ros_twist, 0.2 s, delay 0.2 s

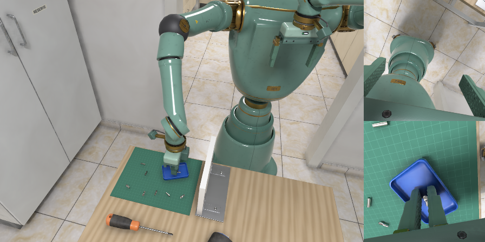R 524 -433 840, 4 -1 -100, -97 25 -4, 11. L 343 -64 1164, 0 0 -100, 0 -100 0, 110. Camera 1039 -423 1559, -73 2 -68, 1 100 1

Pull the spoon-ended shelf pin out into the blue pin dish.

right_twist: {linear: {x: -0.001, y: 0.001, z: 0.016}, angular: {x: 0.00, y: 0.00, z: 0.00}}
right_gripper: {position: 0.017}
left_twist: {linear: {x: 0.000, y: 0.000, z: 0.000}, angular: {x: 0.00, y: 0.00, z: 0.00}}
left_gripper: {position: 0.110}
